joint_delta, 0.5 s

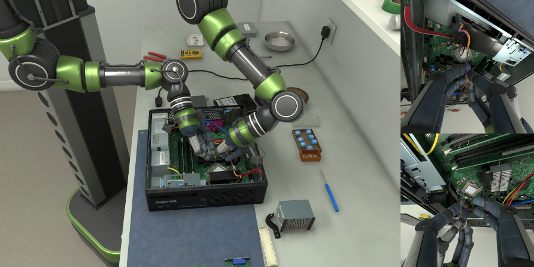R joints -51 3 81 -57 -79 -55, 477 56 906, 48 14 -87, -54 82 -17, 23, tips 0 -20 145, 12 19 147, -12 19 147. L joints -8 40 29 43 -103 76, 534 72 921, -39 -2 -92, -41 -89 19, 0, tips 0 3 146, 12 -3 147, -12 -3 147. Torso joints 796. Camera 854 -419 1578, -46 54 -70, 76 65 0

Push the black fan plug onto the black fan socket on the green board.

R507516455504511576501t500500500i500500500m500500500 L500500501500500500500t500492496i500507497m500507496
